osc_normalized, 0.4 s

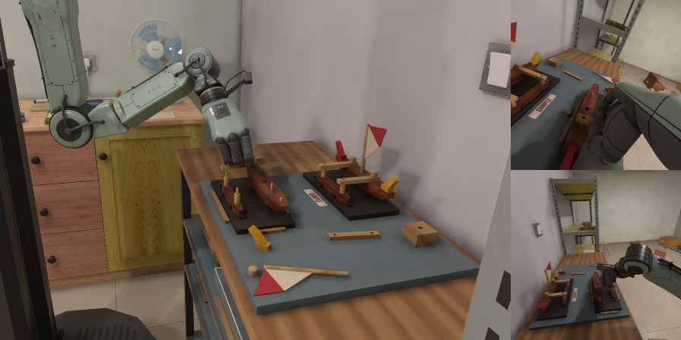R 494 -159 932, 30 -1 -95, 4 -100 2, 3, tips 22 40 128, 25 69 131, 8 54 75, -14 52 67. Camera 337 -1093 1293, 17 92 -36, 98 -17 3

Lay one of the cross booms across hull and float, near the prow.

[0.003, -0.004, -0.028, -0.031, -0.029, -0.014, 1.00, 0.000, 0.000, 0.000, -0.002, 0.000, -0.006, 0.000, 0.000, 0.000, 0.000, 0.000, 0.000]
